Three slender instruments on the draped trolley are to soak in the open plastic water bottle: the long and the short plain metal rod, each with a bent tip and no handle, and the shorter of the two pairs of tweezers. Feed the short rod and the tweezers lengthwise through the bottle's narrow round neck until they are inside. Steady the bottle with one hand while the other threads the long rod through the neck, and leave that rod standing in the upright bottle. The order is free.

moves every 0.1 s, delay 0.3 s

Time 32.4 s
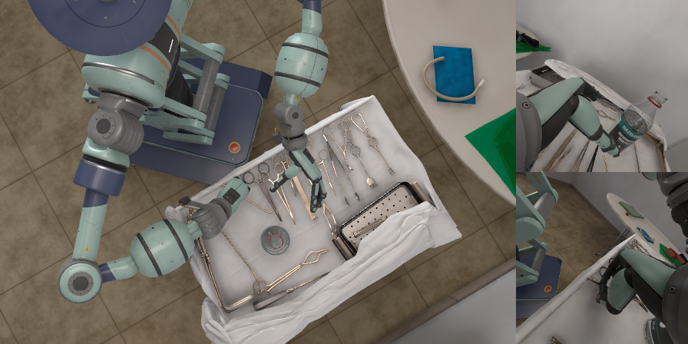C585 R482872267500600500567500575000t517540605i519552607m507545565r490542558e393804215 L524840261464551422409500543096t515512623i521396625m504394625r488394621e528801390

hold
hold
hold
R498500500
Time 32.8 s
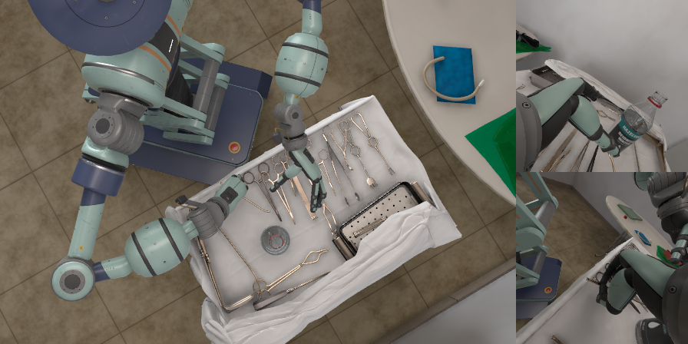C585 R481867267500600500567500575000t517540605i519552607m507545565r490542558e391804216 L524840261464551422409500543096t515512623i521396625m504394625r488394621e528801390

hold
hold
hold
hold
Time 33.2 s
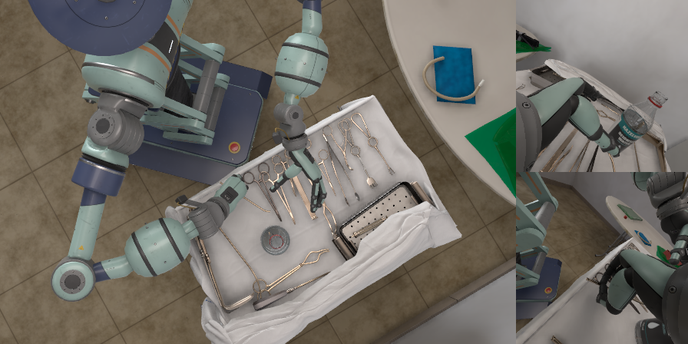C585 R481867267500600500567500575000t517540605i519552607m507545565r490542558e391804216 L524840261464551422409500542096t515512623i521396625m504394625r488394621e528801390

hold
hold
hold
hold
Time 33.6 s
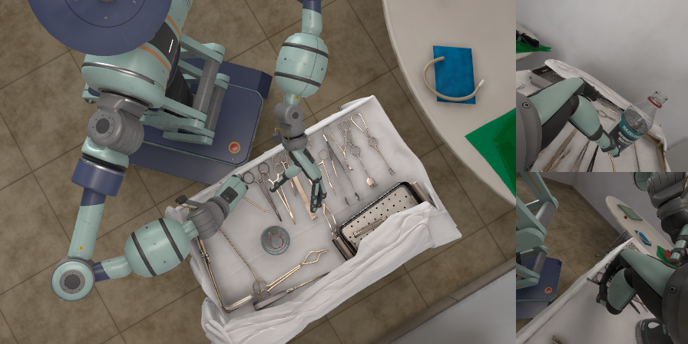C585 R481867267500600500567500575000t517540605i519552607m507545565r490542558e391804216 L524840261464551422409500542096t515512623i521396625m504394625r488394621e528801390

hold
hold
Rt504515491i504485488r500501500
hold
